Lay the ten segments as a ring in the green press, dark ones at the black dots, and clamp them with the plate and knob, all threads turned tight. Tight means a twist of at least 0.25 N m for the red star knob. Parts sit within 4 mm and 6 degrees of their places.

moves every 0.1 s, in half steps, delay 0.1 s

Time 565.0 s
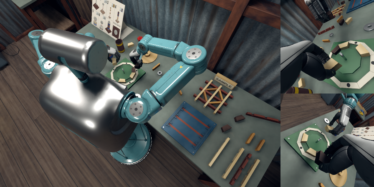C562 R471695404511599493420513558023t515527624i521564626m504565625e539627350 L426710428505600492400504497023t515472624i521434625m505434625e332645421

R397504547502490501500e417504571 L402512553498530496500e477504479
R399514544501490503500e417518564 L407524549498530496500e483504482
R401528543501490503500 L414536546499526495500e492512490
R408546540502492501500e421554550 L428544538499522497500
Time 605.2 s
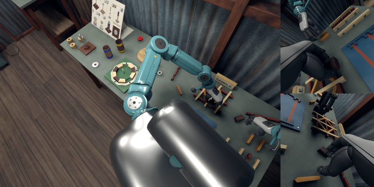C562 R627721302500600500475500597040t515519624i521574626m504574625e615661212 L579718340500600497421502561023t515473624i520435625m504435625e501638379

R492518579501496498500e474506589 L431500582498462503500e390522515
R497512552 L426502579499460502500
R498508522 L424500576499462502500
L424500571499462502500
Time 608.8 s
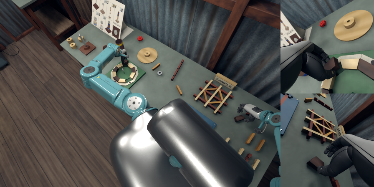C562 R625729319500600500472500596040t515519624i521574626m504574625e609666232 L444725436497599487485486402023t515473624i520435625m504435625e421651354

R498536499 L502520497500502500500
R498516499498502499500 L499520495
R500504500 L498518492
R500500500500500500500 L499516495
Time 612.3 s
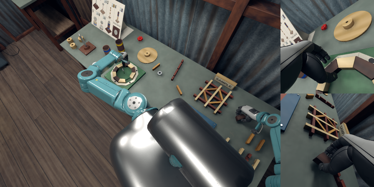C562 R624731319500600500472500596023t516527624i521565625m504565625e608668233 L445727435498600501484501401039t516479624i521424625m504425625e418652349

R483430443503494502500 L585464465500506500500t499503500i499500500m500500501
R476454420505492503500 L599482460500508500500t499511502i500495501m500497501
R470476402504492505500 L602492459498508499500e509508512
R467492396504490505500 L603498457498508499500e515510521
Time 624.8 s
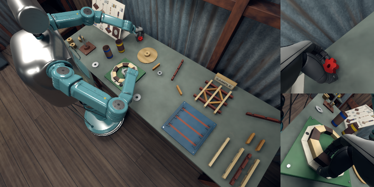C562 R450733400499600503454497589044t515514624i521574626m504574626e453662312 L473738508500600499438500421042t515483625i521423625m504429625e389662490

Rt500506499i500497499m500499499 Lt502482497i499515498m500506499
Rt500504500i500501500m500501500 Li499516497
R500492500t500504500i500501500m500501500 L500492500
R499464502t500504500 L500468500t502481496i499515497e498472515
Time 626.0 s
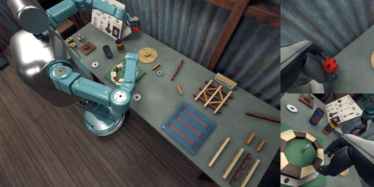C562 R460713416499600502478498597040t515519625i521575625m504574625e459656322 L466709501501600500431500428040t515482624i521424626m504431625e381642505

R551500585498538499500 L429478429499530502500
R551502585501538498500 L427482428499530502500e463476527
R551506582501538498500 L427482428499532502500e466472521
R551512582499538497500 L427482428499532502500
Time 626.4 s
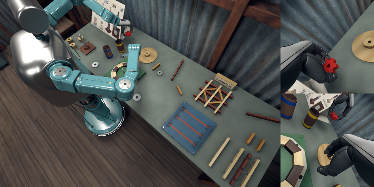C562 R472713436499600501509499600040t515519625i521575625m504574625e464658342 L449703484501600500415501447040t515482624i521424626m504431625e370634514

R551520582498536499500 L427482428499532502500
R551534582498536499500 L427482428501530503500
R548544576499534497500 L428482426501530503500e487484506
R538546561501528498500 L430480427499532502500e490480501
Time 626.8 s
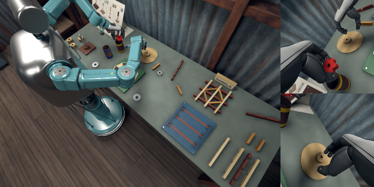C562 R481717451499600500532500595040t515519625i521575625m504574625e463660357 L435699470501600500406501465040t515482624i521424626m504431625e366632516

R528538543501522498500 L432482431499530502500e492480502
R515524521 L442484441499524502500
L457490455499518502500
R501504498 L478496478499510502500
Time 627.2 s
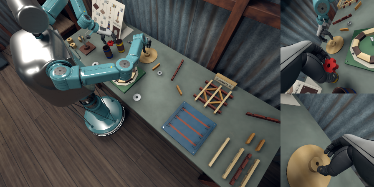C562 R487724461499600500547500588040t515519625i521575625m504574625e459663370 L421695456501600501401501485040t515482624i521424626m504431625e364629516

L494498494
hold
hold
Rt500496500i500503500m500504500
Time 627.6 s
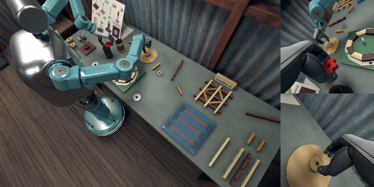C562 R487724461500600500547500588040t515519625i521575625m504574625e459663370 L418695453500600500401500490040t515482624i521424626m504431625e365628516

Rt500491500i500509500m500509500
Rt500489500i500510500m500511500
Rt500492500i500508500
hold
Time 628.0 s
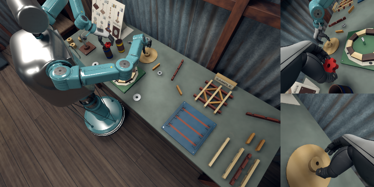C562 R487724461500600500547500588059t515510625i521584625m504584625e459663370 L419695453500600500401500490040t515482624i521424626m504431625e364628516

Rm500501500
R500510500
R500536500
R500558500
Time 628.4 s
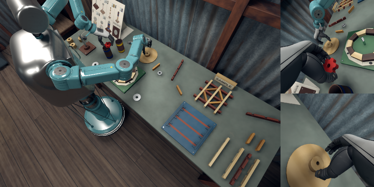C562 R487727461500600500547500588063t515508625i521586625m504586625e458665371 L419695453500600500401500490040t515482624i521424626m504431625e364628516

R500558500
R499544502
R500522500
R500506500
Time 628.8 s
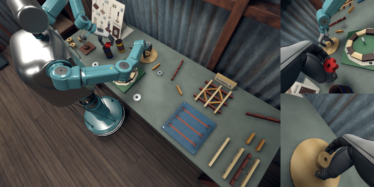C562 R487737461500600500547500588063t515508625i521586625m504586625e456669372 L419695453500600500401500490040t515482624i521424626m504431625e364628516

hold
R500500500
Rt500503500i500496500m500496500
Rt500504500i500495500m500495500
Rt500504500i500495500m500495500
Rt500504500i500495500m500495500
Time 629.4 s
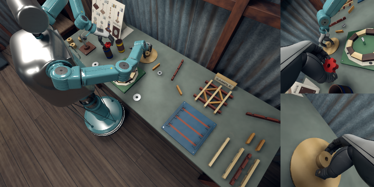C562 R487737461500600500547500588056t515511625i521581625m504582625e456670373 L419695453500600500401500490040t515482624i521424626m504431625e364628516

Rt500504500i500495500m500495500
Rt500504500i500495500m500495500
Rt500504500i500495500m500495500
Rt500504500i500495500m500495500
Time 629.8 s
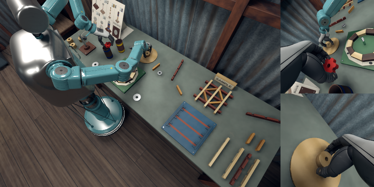C562 R487737461500600500547500588047t515515625i521577625m504576625e456670373 L419695453500600500401500490040t515482624i521424626m504431625e364628516

Rt500504500i500501500m500495500
Rt500501500i500499500m500499500
Rt501508499i500494499m500498499
Rt501516497i500489498m500496498
R500492500t501520496i500488497m500494498
R500466500t501518496e513478494 L500500500498500499500
R500436500t501519496i499487497m500492498
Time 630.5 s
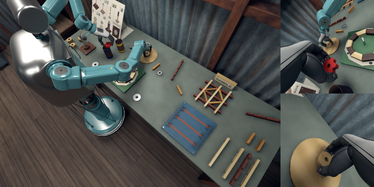C562 R487737461500600500547500588041t515518624i522574625m504573625e456670372 L419695453500600500401500490040t515482624i521424626m504431625e364628516

R499412497
R492402493500498500500 L498498499
R481402481500490500500
R466412468499484502500
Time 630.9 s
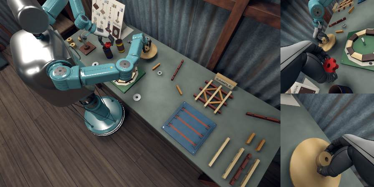C562 R487720461500600501546499589040t515518624i521573625m504573625e460661368 L419695453500600499401500490040t515482624i521424626m504431625e364629516

R450430451499476502500e519462437
R437450438500470500500
R429474431500466500500
R426488429499464502500
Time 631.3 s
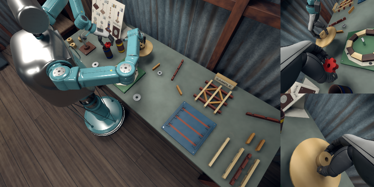C562 R475704449501600501528499596040t515518624i521573625m504573625e465654351 L418695453500600499401500490040t515482624i521424626m504431625e364629516

R425496427497464501500
R423500426499464502500
R422506427499462502500e491498434
R426516429499464502500e489498437
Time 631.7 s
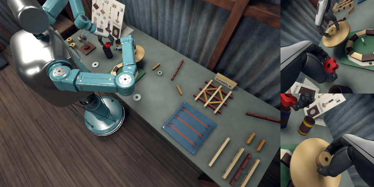C562 R459703434501600501502499600040t515518624i521573625m504573625e463654336 L418695453500600499401500490040t515482624i521424626m504431625e364629516

R431534433499466502500e486508442
R437546438499468502500e483516450
R447544449499474502500
R461534465499482502500
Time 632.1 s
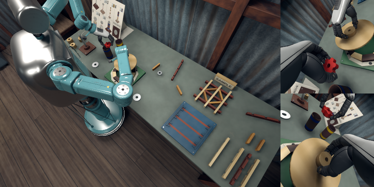C562 R447709421501600500481500598040t515518624i521573625m504573625e461655327 L418695453500600499401500490040t515482624i521424626m504431625e364629516

R480518483
hold
R500500500
hold
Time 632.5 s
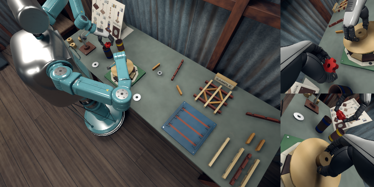C562 R442713416500600500473500596040t515518624i521573625m504573625e460657323 L418695453500600499401500490040t515482624i521424626m504431625e364629516

R500502500
R500506500
R500510500
R500510500
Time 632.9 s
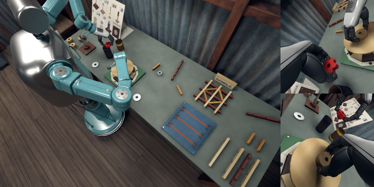C562 R442714416500600500473500596040t515518624i521573625m504573625e460657323 L418695453500600499401500490040t515482624i521424626m504431625e364629516

R500508500
R500510500
R500514500
R500518500
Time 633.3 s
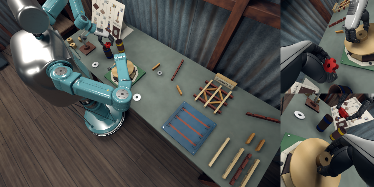C562 R442717416500600500473500596040t515518624i521573625m504573625e459658323 L418695453500600499401500490040t515482624i521424626m504431625e364629516

R500522500
R500526500
R500526500
R500522500
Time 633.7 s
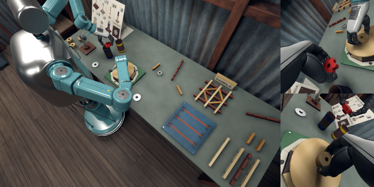C562 R442722416500600500473500596040t515518624i521573625m504573625e459660324 L418695453500600499401500490040t515482624i521424626m504431625e364629516

R500518500
R500514500
R500510500
hold
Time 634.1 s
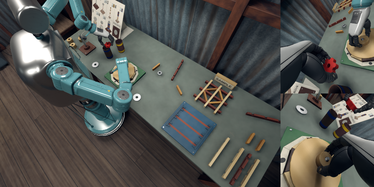C562 R442726416500600500473500596040t515518624i521573625m504573625e459662324 L418695453500600499401500490040t515482624i521424626m504431625e364629516

hold
R500502500t500517497i499488498m501494499
Rt500508499i499495499m501497499
Rt500499500i500501500m500501500
hold
Rt500499500i500502500m500502500 Lt501482496
Rt500498500i500502500m500502500
Rt500496500i500504500m500504500
Rt500491500i500509500m500510500
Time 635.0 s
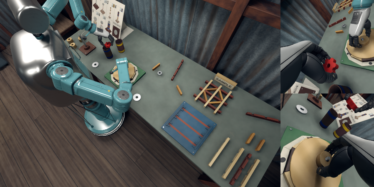C562 R442726416500600500473500596046t515515624i521576625m504576625e458663324 L418695453500600499401500490040t515482624i521424626m504431625e364629516

Rt500494500
hold
hold
hold
hold
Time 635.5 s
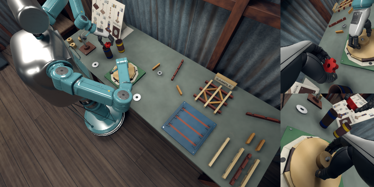C562 R442726416500600500473500596061t515508624i521585625m504585625e458663324 L418695453500600499401500490040t514482624i521424626m504431625e364629516

R500480500 L520502498
R501452498 L547504496
R511440481500502500500 L572508492e541500475
R527444456500504500500e489456449 L590512487
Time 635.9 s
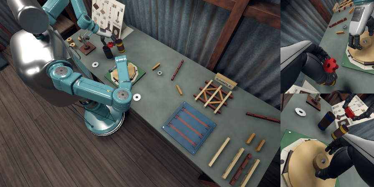C562 R442720416500600500473500596062t515508624i521585625m504585625e459661324 L425695453500600499401500490040t514482624i521424626m504431625e367629515

R539460432500506500500 L592512472
R549480420500508500500 L584512450
R548498412499508502500 L562520428
R552500414499508502500 L543518414499500497500
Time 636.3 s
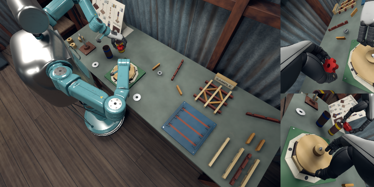C562 R451713401500600500478500598062t515508624i521585625m504585625e454653310 L443698445500600499401500490040t514482624i521424626m504431625e379630505

R552502414500508500500 L515516406
R550500413498510499500 L489514402e548514433
R550500413498510499500 L473528409e540518438
R550500413500508500500 L469544423e533536441
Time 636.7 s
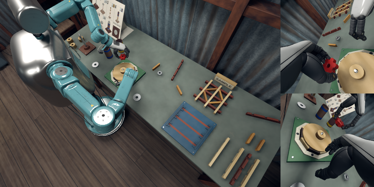C562 R463713380500600500485500599062t515508624i521585625m504585625e441648294 L444703423501600499401501490040t514482624i521424626m504431625e394636487

R552500414500508500500 L479556450e519564465
R552500414498508499500 L489558479e503584490
R546502425497506501500 L497544498e496566502
R536502440499506502500 Le496528502
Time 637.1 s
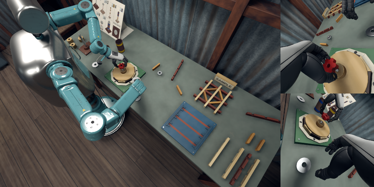C562 R472713364500600500490500600062t515508624i521585625m504585625e435645288 L441714416501600499401500490040t514482624i521424626m504431625e396647483

R523500462500504500500
R508500484 L500500500
hold
hold
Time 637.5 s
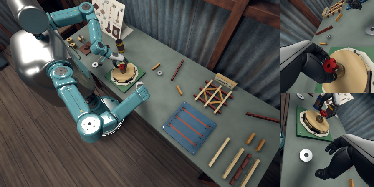C562 R476713358500600500492500600062t515508624i521585625m504585625e433644287 L441715416501600499401501490040t514482624i521424626m504431625e396650483

L500504500
L500508500
R500500500 L500510500
L500510500
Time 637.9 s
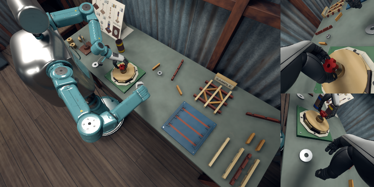C562 R476713358500600500492500600062t515508624i521585625m504585625e433644287 L441716416501600499401501490040t514482624i521424626m504431625e396651483

L500510500
L500510500
hold
L500502500
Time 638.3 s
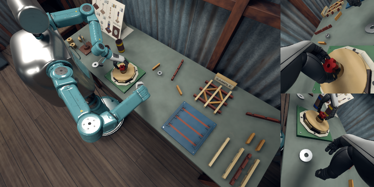C562 R476713358500600500492500600062t515508624i521585625m504585625e433644287 L442718416501600499401501490040t514482624i521424626m504431625e396652483

hold
Lt503481497m501505498
L500502500500508500500
L500502500500544500500
L500502500500586500500e478468552
L498504499503604499500
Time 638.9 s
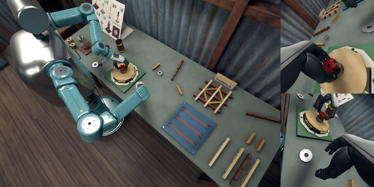C562 R476713358500600500492500600062t515508624i521585625m504585625e433644287 L442718416501600499400501502040t515482624i521425625m504431624e394652485

L498504499503604499500
L498502499500586500500e498442503
L498502499497564501500
L498502499498554499500
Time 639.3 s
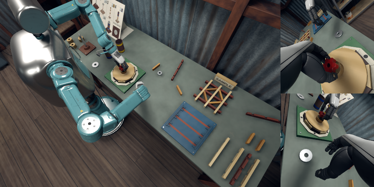C562 R476713358500600500492500600062t515508624i521585625m504585625e433644287 L442718416501600500429500571039t516482624i521424625m505431624e392638491

L500502500501550498500e499512502
L500502500500542500500
L498502499t500481497
hold
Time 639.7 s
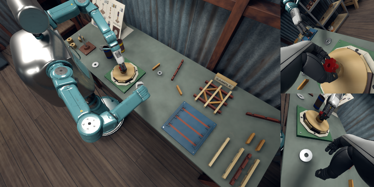C562 R476713358500600500492500600062t515508624i521585625m504585625e433644287 L442718416501600500453501588039t516482625i521425625m505431624e392641491

L498502499500502500500
hold
hold
hold
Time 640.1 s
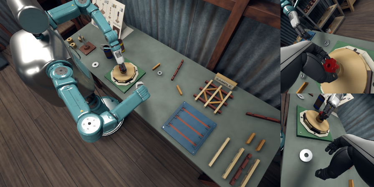C562 R476713358500600500492500600062t515508624i521585625m504585625e433644287 L442718416501600499456501590039t515482625i521425625m505431624e392642491

Lt501489498i500508498m500502499
Lt500499500i500501500m500501500
Lt500501500i500499500m500499500
Lt500501500i500499500m500498500
Lt500502500i500498500m500497500
Lt500502500i500497500m500497500
Lt500507500i500492500m500488501
Lm500484501
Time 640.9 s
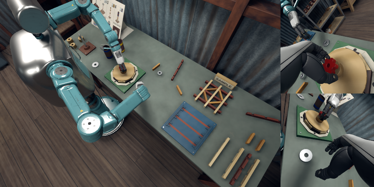C562 R476713358500600500492500600062t515508624i521585625m504585625e433644287 L442718416501600499456501590047t515486625i521421625m504428624e392642491

Lt500504500i500496500
Lm500496500
L511498497m500501500
L532496494502500501500
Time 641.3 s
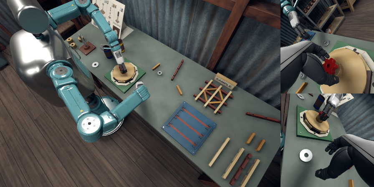C562 R476713358500600500492500600062t515508624i521585625m504585625e433644287 L442718416501600499456501590061t515491625i521415625m504414625e392642491

L545494487502496501500
L547496477500490500500
L541498467500484500500
L529500459500484500500e520506459
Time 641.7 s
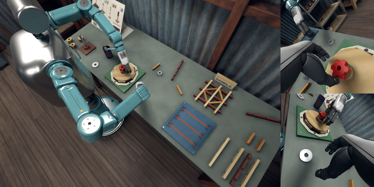C562 R476713358500600500492500600062t515508624i521585625m504585625e433644287 L450717413500600500452500588064t514494625i521415625m504415625e395645486

L513500456500484500500t501496500e514506469
L491500457498482499500t502495500e510502480
L473500463498482499500t504495500e501498494
L460500478500482500500t506497500e495502509
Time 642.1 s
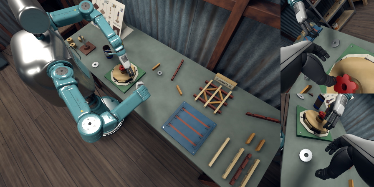C562 R477713358500600500492500600062t515508624i521585625m504585625e433644287 L452717405500600500442500581060t511490624i521415625m504415625e398646479

L454502498500482500500e490504524
L458502519500482500500t505503500
L469502535500482500500t503504500
L485500547500482500500t502505500
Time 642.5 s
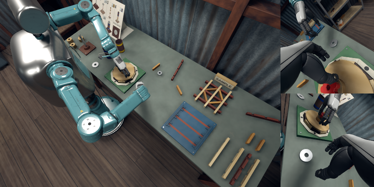C562 R476713358500600500492500600062t515508624i521585625m504585625e433644287 L443717406500600500431500572056t519486624i521415625m504415625e395646485

L502502550500482500500t499506500
L522502548500482500500t497505500
L537502539500484500500t495504500
L549500523500484500500t494502500
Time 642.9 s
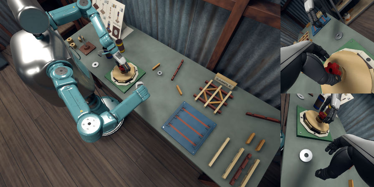C562 R476713358500600500492500600062t515508624i521585625m504585625e433644287 L446718416500600500422500562064t520494624i521415625m504415625e392647490

L550500502500484500500t494499500e512498477
L545500483500484500500t495497500
L533500469501484498500t497495500
L516500458501484498500t500494500e515526464
